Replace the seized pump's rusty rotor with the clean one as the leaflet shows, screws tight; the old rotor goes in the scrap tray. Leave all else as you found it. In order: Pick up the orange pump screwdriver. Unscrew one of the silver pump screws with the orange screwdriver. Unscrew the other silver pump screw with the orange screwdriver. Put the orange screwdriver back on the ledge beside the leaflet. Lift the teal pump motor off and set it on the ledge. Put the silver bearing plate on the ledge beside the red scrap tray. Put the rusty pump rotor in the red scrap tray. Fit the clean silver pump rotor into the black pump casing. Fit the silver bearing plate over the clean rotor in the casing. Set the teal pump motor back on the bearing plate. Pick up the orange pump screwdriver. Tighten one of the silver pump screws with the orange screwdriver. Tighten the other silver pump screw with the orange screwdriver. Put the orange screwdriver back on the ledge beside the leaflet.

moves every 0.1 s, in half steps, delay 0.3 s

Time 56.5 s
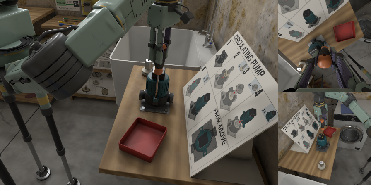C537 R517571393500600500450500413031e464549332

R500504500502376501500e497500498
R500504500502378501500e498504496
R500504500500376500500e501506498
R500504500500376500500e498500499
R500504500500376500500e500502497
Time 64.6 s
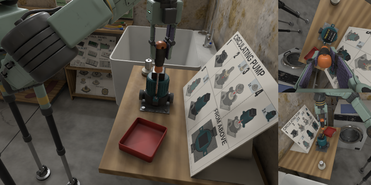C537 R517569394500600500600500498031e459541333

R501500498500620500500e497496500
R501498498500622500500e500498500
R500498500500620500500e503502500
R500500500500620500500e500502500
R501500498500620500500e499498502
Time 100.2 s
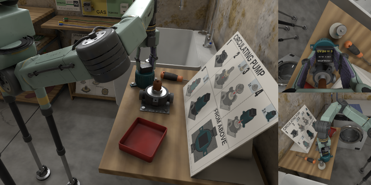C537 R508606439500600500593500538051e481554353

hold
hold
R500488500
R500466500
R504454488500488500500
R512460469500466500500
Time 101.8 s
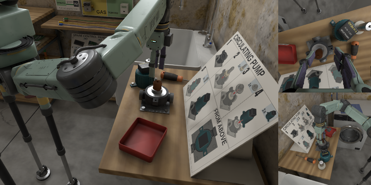C537 R518594411500600501529500596058e473559336

hold
hold
hold
hold
hold
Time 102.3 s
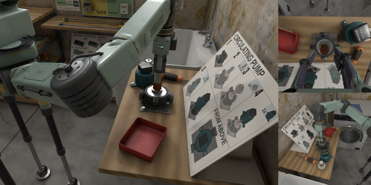C537 R519597407499600500514500599058e473562334

hold
R500530500501500498496e489490491
R500560500e486494486
R500566497
R501552498
R500534500
R500520500
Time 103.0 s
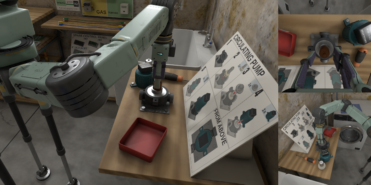C537 R519606407500600500514500599054e471562332

R500508500
R500504500
hold
R500500500500500500475
hold
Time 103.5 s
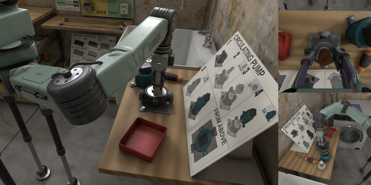C537 R519611407500600500514500599054e471564331

hold
hold
hold
hold
hold
hold
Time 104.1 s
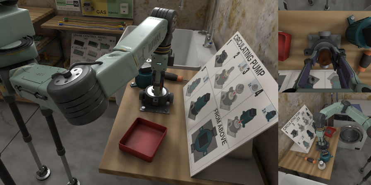C537 R519611407500600500514500599041e471564331

hold
hold
R500486500
R500472500
R500456500
R500448500
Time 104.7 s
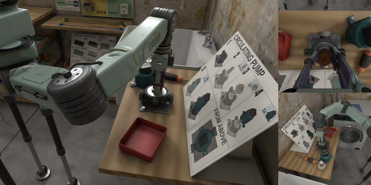C537 R519609407500600500514500599040e471564331

R500442500
R501444496
R511458470
R523476439
R529506421
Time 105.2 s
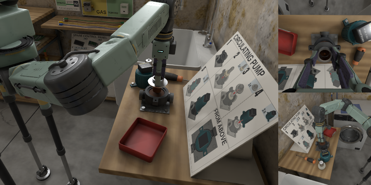C537 R519597407500600500514500599040e471558333

R529530418
R528554430
R529566438
R529574441
R527570440498500499500
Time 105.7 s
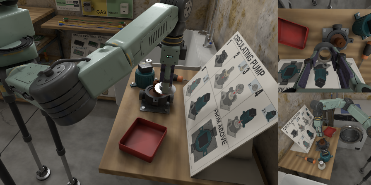C537 R526600389500600501514499599040e465563326

R521566451
R517562462
R509548482
R503532492
R499518502
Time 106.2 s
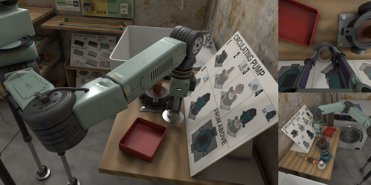C537 R532618376500600500514500599040e462573320

R499510502
R500504500
hold
hold
hold
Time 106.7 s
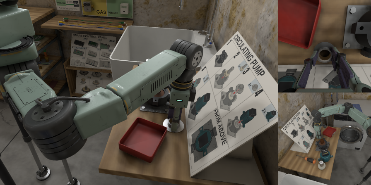C537 R532623375500600500514500599040e462575319

R500500500500500500514
hold
hold
hold
hold
hold
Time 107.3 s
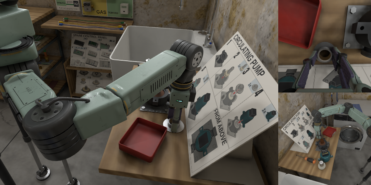C537 R532623375500600500514500599052e462576319

R500490500
R500468500
R496446512
R485432534
R481424553500500500497
R482420558
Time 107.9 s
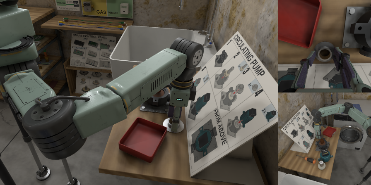C537 R532619375501600500514500599054e462573320

R479420562
R472432570
R465448582
R461468584
R466492572
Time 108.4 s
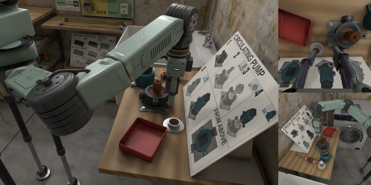C537 R527599389501600500514500599051e466561327

R476514550
R486522527
hold
R499504502
hold
